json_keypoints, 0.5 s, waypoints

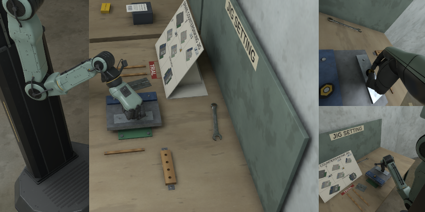R 423 172 68, 0 0 -100, 100 5 0, 4, tips 23 39 128, 24 71 130, 8 54 75, -14 52 67. Base. Camera 1287 -552 1223, -50 51 -70, 71 70 0
{"arm": {"points": [422.5, 172.0, 188.3, 410.6, 171.2, 68.2, 434.7, 172.4, 68.3], "thumb": [22.6, 39.2, 128.0], "index": [24.3, 70.5, 129.7], "middle": [8.2, 54.4, 75.3], "ring": [-13.6, 52.0, 67.2]}, "base": [0.0, 0.0, 0.000]}

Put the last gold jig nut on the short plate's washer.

{"arm": {"points": [420.4, 172.1, 187.2, 410.5, 174.3, 67.2, 429.5, 168.1, 67.2], "thumb": [22.5, 43.0, 126.5], "index": [25.1, 65.6, 127.6], "middle": [8.2, 54.5, 75.2], "ring": [-13.6, 52.1, 67.2]}, "base": [-0.1, 0.0, 0.001]}
